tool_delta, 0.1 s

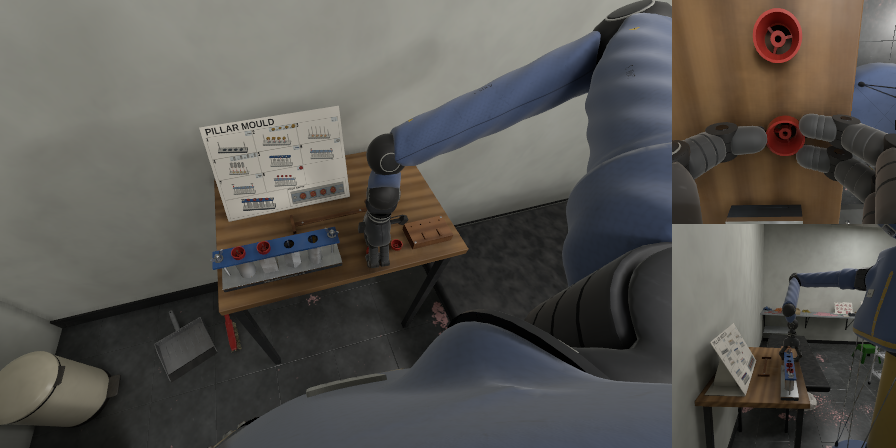R 107 772 461, -1 100 0, 17 0 -99, 26, tips 0 -26 158, 15 22 159, -15 22 159. Head -22 53. Camera 781, 0 81 59, 100 0 0

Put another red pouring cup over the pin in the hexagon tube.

R500500500500500500485t500504499i500498499m500498499
